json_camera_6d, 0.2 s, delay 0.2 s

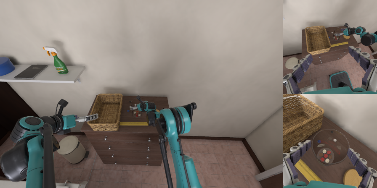R -40 97 1073, -39 2 92, 86 -34 37, 116. L -282 117 621, 28 2 96, 96 -11 -27, 116. Camera 932, 0 -74 -68
{"right": {"position": [-0.040, 0.097, 1.073], "rotation": [-0.322, -0.940, -0.113, 0.864, -0.341, 0.370], "gripper": 0.116}, "left": {"position": [-0.282, 0.117, 0.621], "rotation": [-0.099, -0.994, 0.047, 0.956, -0.108, -0.272], "gripper": 0.116}}

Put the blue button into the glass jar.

{"right": {"position": [-0.040, 0.098, 1.074], "rotation": [-0.324, -0.940, -0.111, 0.864, -0.341, 0.370], "gripper": 0.084}, "left": {"position": [-0.282, 0.117, 0.620], "rotation": [-0.099, -0.994, 0.046, 0.956, -0.107, -0.272], "gripper": 0.116}}
